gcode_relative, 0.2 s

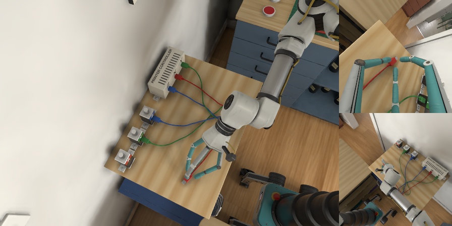R 502 86 41, 24 66 -71, 94 3 35, 28, tips 0 -21 199, 18 10 200, -17 10 199. Camera 453 226 931, 21 -33 -92, -92 -39 -7

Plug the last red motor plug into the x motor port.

G91 G1 X1.8 Y3.0 Z-12.5 A0.0 B0.0 C0.0 S28.7
